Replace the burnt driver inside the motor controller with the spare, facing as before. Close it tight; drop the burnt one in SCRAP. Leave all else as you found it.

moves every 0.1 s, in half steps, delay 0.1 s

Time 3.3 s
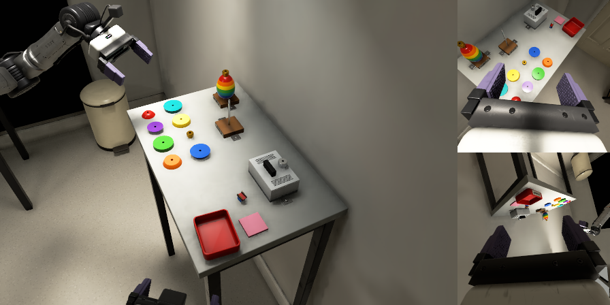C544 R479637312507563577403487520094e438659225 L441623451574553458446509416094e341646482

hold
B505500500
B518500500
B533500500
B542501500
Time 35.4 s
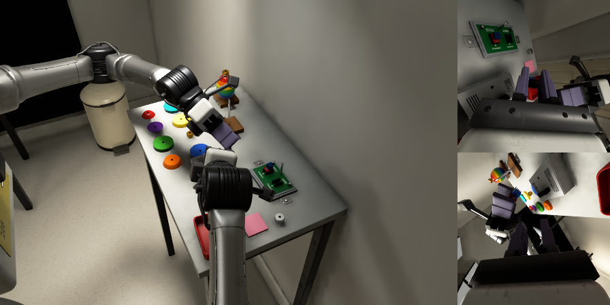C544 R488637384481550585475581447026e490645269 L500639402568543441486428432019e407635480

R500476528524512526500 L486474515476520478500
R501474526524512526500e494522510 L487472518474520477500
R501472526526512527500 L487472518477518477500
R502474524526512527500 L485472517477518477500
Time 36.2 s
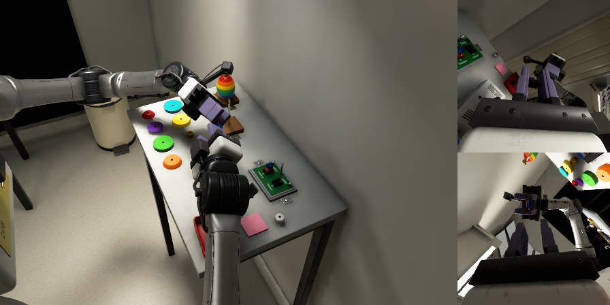C544 R489625396486506599434574487026e486657277 L493626410551492414443423473019e397657476

R499486539514506516500 L484474518476520478500
R498494546508504507500 L485476517477518479500
R497496540 L490480513483512485500
R496498526 L493488508489508491500
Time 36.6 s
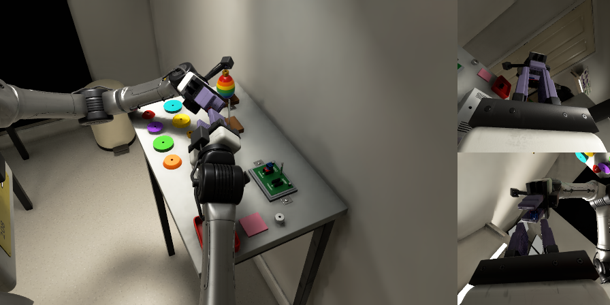C544 R488623405488500599430571492026e485661286 L490621413539474412431428490019e398666468

R498500511 L496494502496504495500
hold
R500500500 L500500500
hold
hold
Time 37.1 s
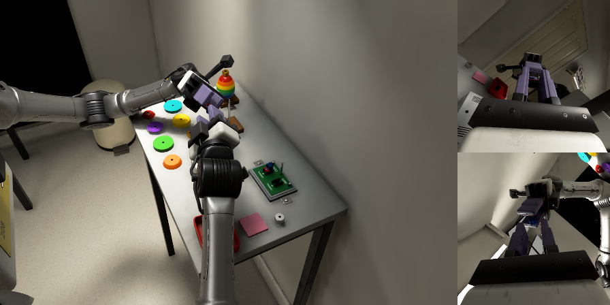C544 R488623406489500599430571492026e486661288 L490621414538472412430429492019e399667467

R499500506502500501494
R500502512
R498502520502500501500
R496500521502500501500
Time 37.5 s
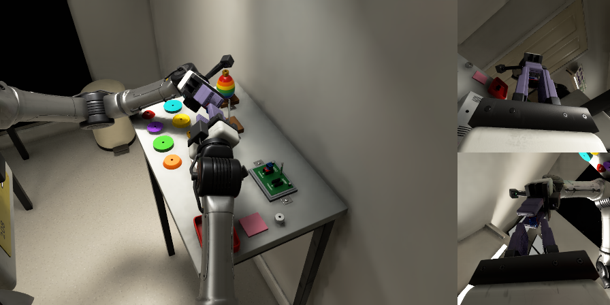C544 R488623408489499599430571493026e485662290 L490621414538473412430429492019e399667467

R499500518
R499500513
hold
hold
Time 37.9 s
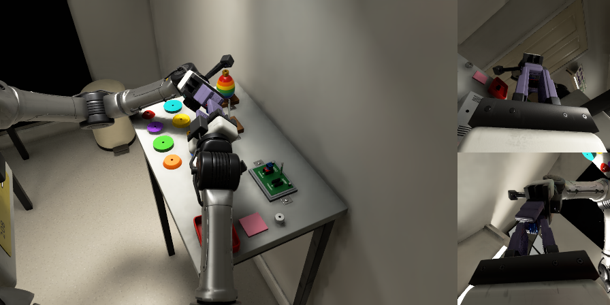C544 R487623411488499599429570493020e485662293 L490621414538473412430429492019e399667467

R501500498500500500480
hold
R500500500
hold
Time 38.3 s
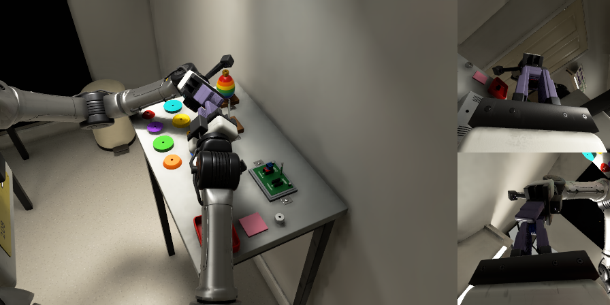C544 R487623411488499599429570493012e485662293 L490621414538473412430429492019e399667467

hold
hold
L500500500500500500514
hold
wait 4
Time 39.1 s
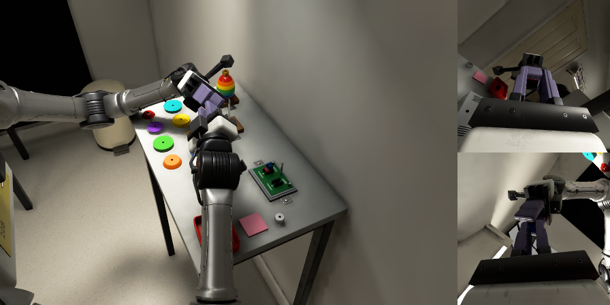C544 R487623411488499599429570493012e485662293 L490621414538473412430429492033e399667467

R500500496 L500500504
R501500491 L498500515
R506504487497498498500 L497500528
R510508483491494495500 L494502541503498502500
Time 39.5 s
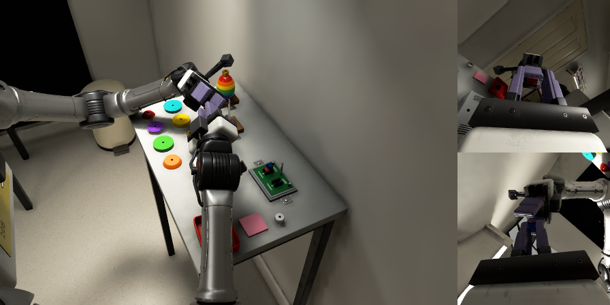C544 R487624410488499599430571493012e486662291 L489621416538473412430429492033e398666468

R515512483486490489500 L496504537508494507500
R519516488482486484500 L498508522516488512500
R523518493476484481500 L497514505521484515533
R525522494475484480500 L498514496525482517500
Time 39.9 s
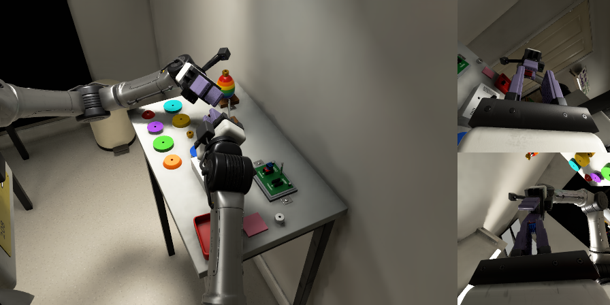C544 R491627407481512597438575478012e489655289 L489622422545483412435426481033e393661475

R525522494473482479500 L498516492528482519500
R525522494473482479500 L497516489528482519500
R525522494474484482500 L497516489527480521500
R525522494474484482500 L496516491527480521500
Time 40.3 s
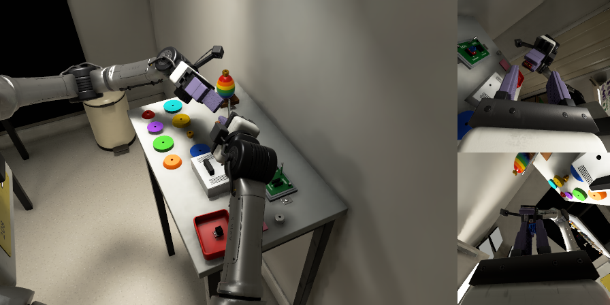C544 R497632405472534590454577456012e493647291 L488626420558508419451424458061e388647485

R525520494473484479500 L495516492526480518500
R526522492473484479500 L497518493526480518500
R527522493473482479500 L497516493527482521500
R527522493473482479500 L495516492527482521500
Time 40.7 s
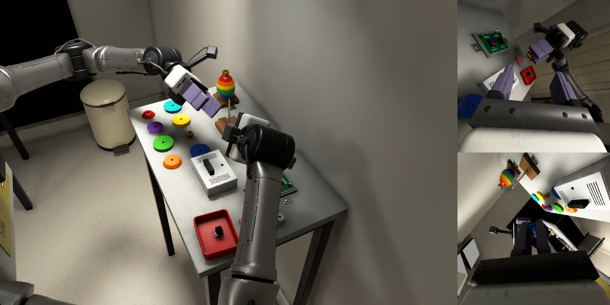C544 R502637404468556577473572436012e497639296 L488630418566532432470428437066e389632490

R529520492473484479500 L494516494528480519500
R527520491475484480500 L494516494528480519500
R527520491475484480500 L495514492525480520500
R529520492473484479500 L494514494525480520500
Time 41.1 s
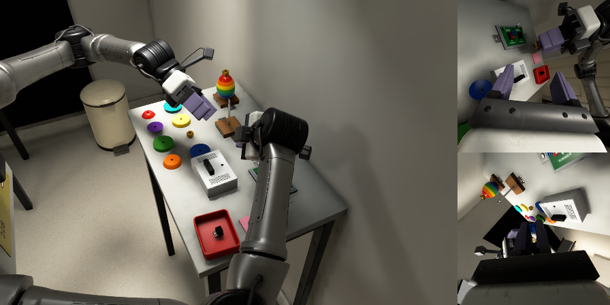C544 R509642402470576558495559419012e498631301 L486634417568556453493442419066e394625489

R529520492473482479500 L494514494528480519500
R529520492475482480500 L494516494528480519500
R530520490475484480500 L492514493527482521500
R530518490474484477500 L492514493527482521500
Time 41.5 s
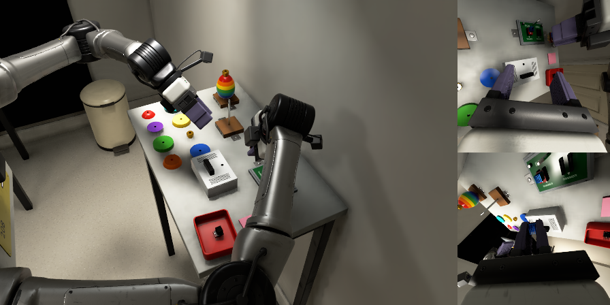C544 R515646400475588540512544411012e499624308 L485637416565572474511457410066e402620486

R529518492474484477500 L493512496528480519500
R529518492473484479500 L491512495528480519500
R530518490473484479500 L491514495525480520500
R530516490475482480500 L491514495525480520500
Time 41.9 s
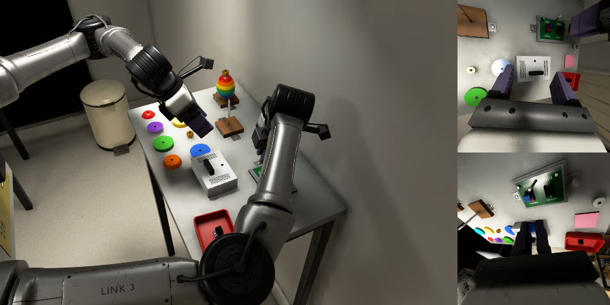C544 R521650398487597519529522407012e499619315 L483639414555584499529480407066e413614480

R527520493476484481500 L491520495525484517500
R524526496480488483500 L493532496519488514500
R515536495486492489500 L495538497511492509500
R507544497494496494500 L497534498
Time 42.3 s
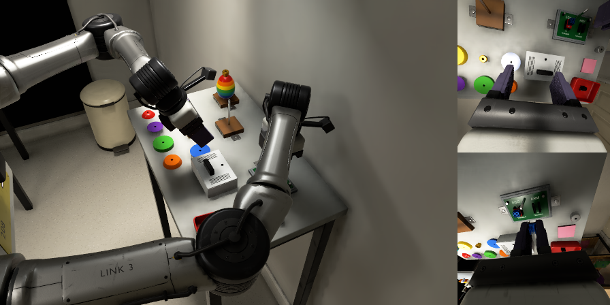C544 R527656396499600501541501409012e498617320 L482646413543588519542499409066e420613474

R501542498498498499500 L500524500
R500530500 L500510500500500500500
R501514503 L500502500
hold
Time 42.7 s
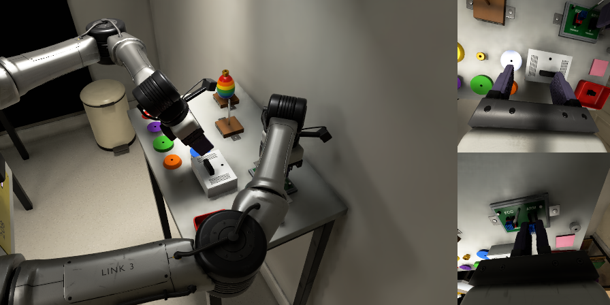C544 R527662396500600500542500409012e497620320 L482649413543588519542500409066e420615474

R500502500
hold
hold
hold
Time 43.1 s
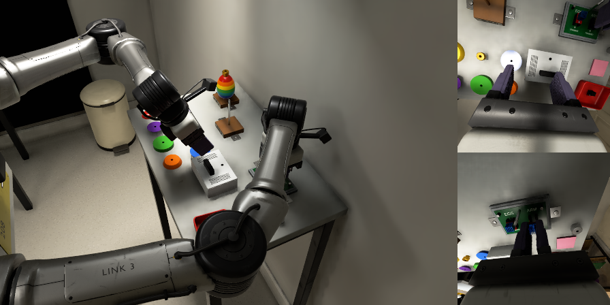C544 R527663396500600500542500409012e497620320 L482649413543588519542499409066e420615474

R498504499
R499508497
R499510497
R500508500
R500506500
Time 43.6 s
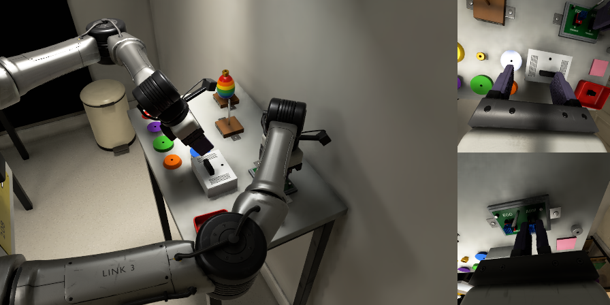C544 R527664396500600500542500409012e497621320 L482649413543588519542499409066e420615474

R500506500
R500508500
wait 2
R500498500
R500492500
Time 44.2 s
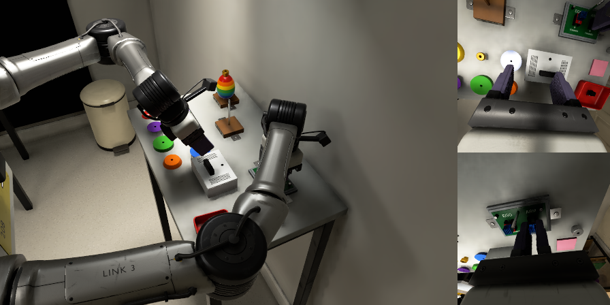C544 R527664396499600500542500409012e497621320 L482649413543588519542499409066e420615474

R500490500
hold
hold
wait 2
R501502503
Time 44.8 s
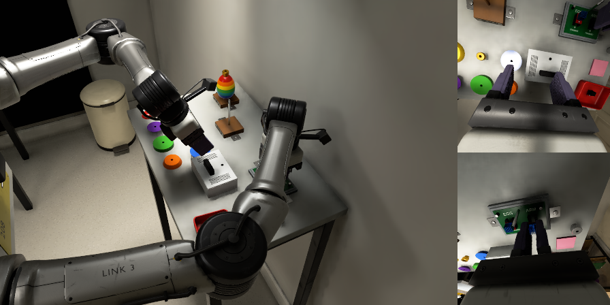C544 R527663396500600500542500409012e498620320 L482649413543588519542499409066e420615474

R501504503
R501506503
R500506500
R500508500
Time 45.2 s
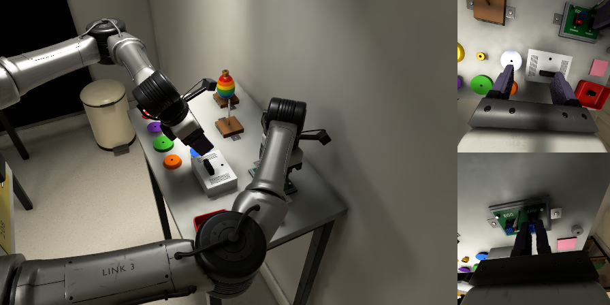C544 R527664397500600500542500409012e497621320 L482649413543588519542499409066e420615474

R500508500
hold
hold
hold
R500504500
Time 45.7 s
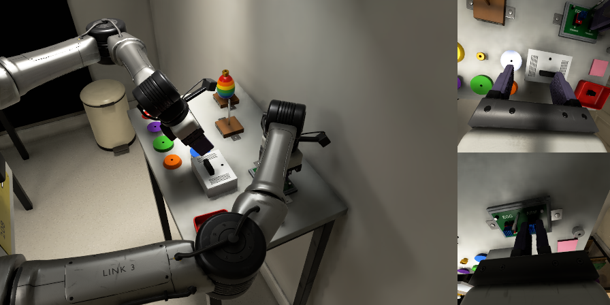C544 R527665396500600500542500409012e497621320 L482649413543588519542499409066e420615474

R500510500
R500512500
R500518500
R500522500
R500526500
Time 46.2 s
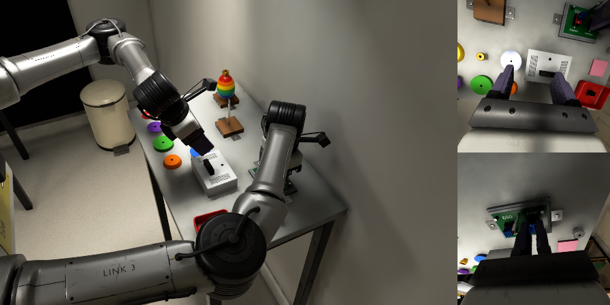C544 R527666396500600500542500409012e497622320 L482649413543588519542499409066e420615474

R500526500
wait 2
R500520500
R500512500
R500506500
R500500500
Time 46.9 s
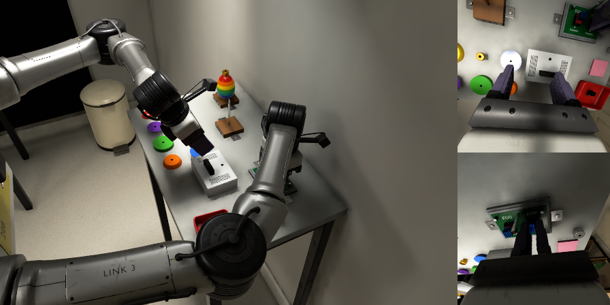C544 R527666396500600500542500409012e497622320 L482649413543588519542499409066e420615474

R500498500
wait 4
R500496500
hold
hold
R500496500500500500510
R500496500500500500508
hold
hold
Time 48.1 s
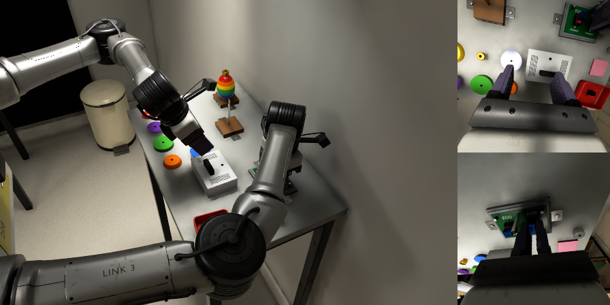C544 R527666396500600500542501409016e497622320 L481649413543588519542499409066e420615474

hold
hold
R500498500 L502502497500500500488
R500488500 L505506491
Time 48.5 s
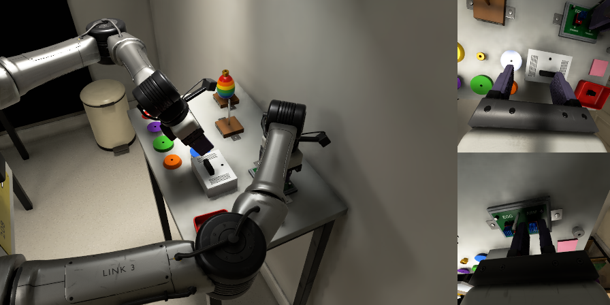C544 R527665396500600500542500409020e497621320 L482649413543588519542499409066e420615474

R499474497 L513514482
R500460496501502498500 L520522470502500501500
R500458488504506498500 L523530465
R498466476509512496500 L521534469e527510472
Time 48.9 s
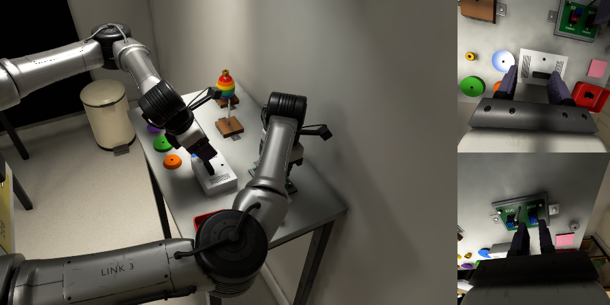C544 R527658395501600502540501408020e498618318 L486654408542588520542500409054e425618469

R497480466515518495520 L513534478
R498492457520524494500 L507532488
R497498451520526494500 L502526497
R495500450520526494500 L500518500
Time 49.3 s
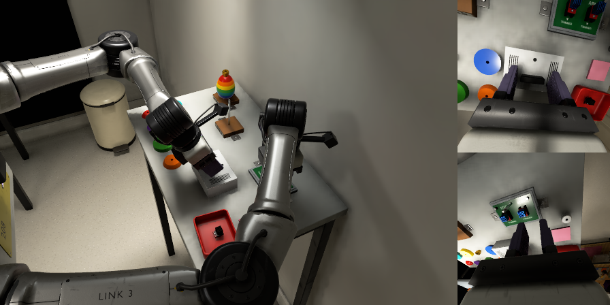C544 R527655386507599514525512404033e500620302 L488661405542588520542500409054e428621466

R496500453521526492500 L500510500500498500460
R497500451521526492500 L500504500500498500460
R500500451520526494500 L500500500500500500460
R499504452520524494500
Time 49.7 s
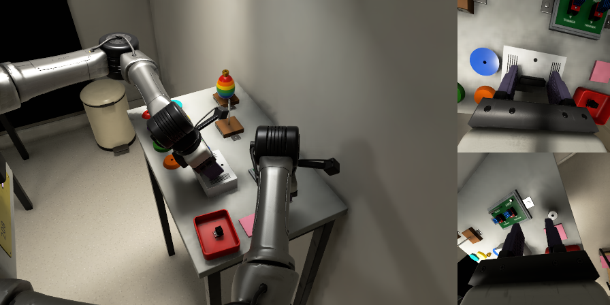C544 R526655376517595528507527404040e499623284 L488662404542588520543500410045e428621466

R498514461518520494500 L500500500500500500460
R497530470512514496500 L500500500500500500490
R499538483507510497500 L500500500500500500490
R500534493503504499500 L500500500500500500490
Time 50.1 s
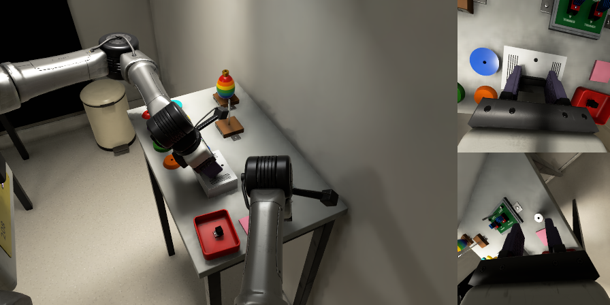C544 R526660369524591534496536407040e497628274 L488662404542588520543500410043e428621466

R501524498
hold
hold
hold
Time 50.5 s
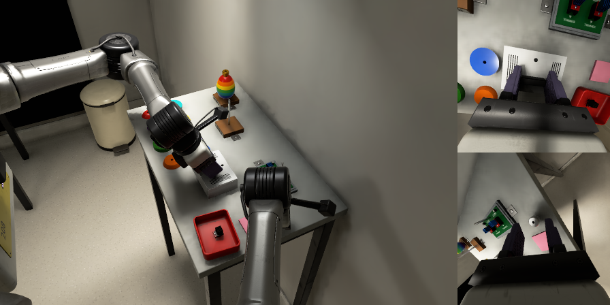C544 R526663369524591535496537407040e496629273 L488662404542588520543500410043e428621466

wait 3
R500502500
hold
R500502500
hold
hold
L500488500
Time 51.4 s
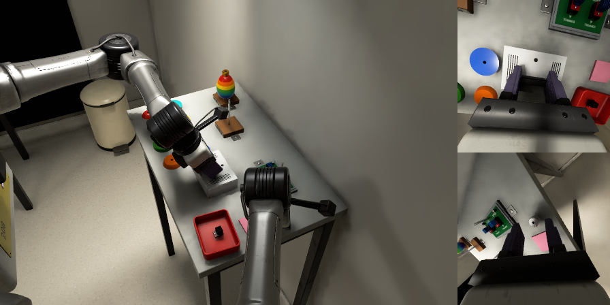C544 R526663369524591535496537407040e496629273 L488662404542588520543500410043e428621466

L499474502
L499450502
L503432499
L514428499
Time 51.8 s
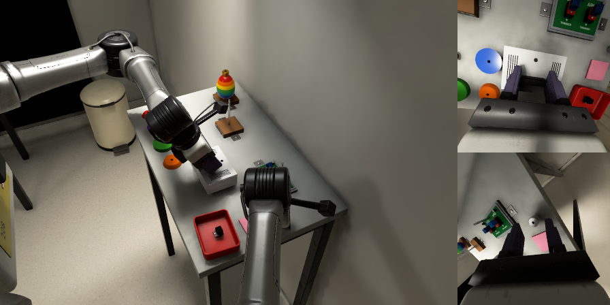C544 R526663369524591535496537407040e496629273 L488654405542588520543500410043e428616466

L529438499
L553458494
L575478492
L591492489
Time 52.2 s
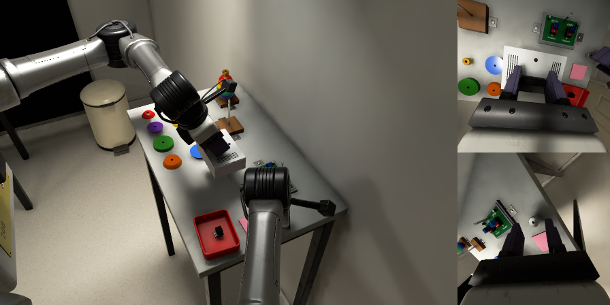C544 R526663369524591535496537407040e496629273 L496643404542589520543501410043e433611461

L595496490
L592502491
L587510492
L565528493
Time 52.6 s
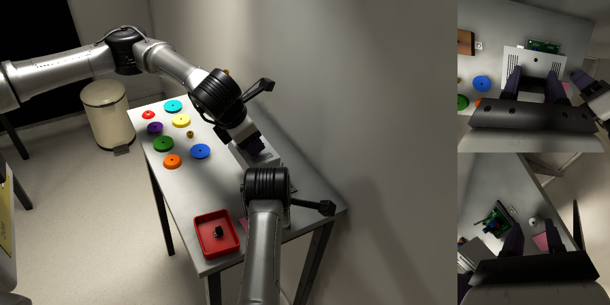C544 R526663369524591535496537407040e496629273 L516642402541589520543501410043e441610449

L543544495
L520550498
L505550499
L502534501
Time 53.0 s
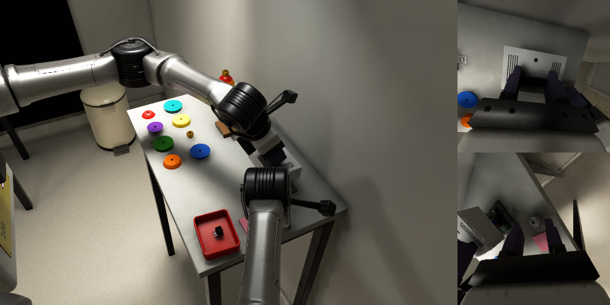C544 R526663369524591535496537407040e496629273 L524651401542588520543500410043e443616445

L499518502
L499506502
L500502500
hold
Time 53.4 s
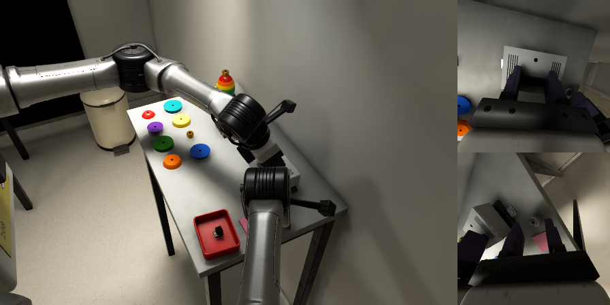C544 R526663369524591535496537407040e496629273 L524655401542588520543500410043e443617445

hold
hold
L500500500500502500500
hold
L502502501
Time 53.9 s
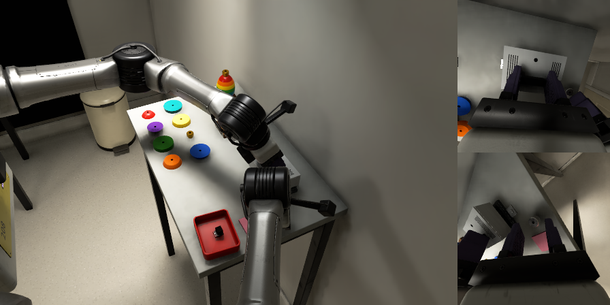C544 R526663369524591535496537407040e496629273 L524655401542588520542500409043e443617445

hold
L500508500
L500512500
L500516500
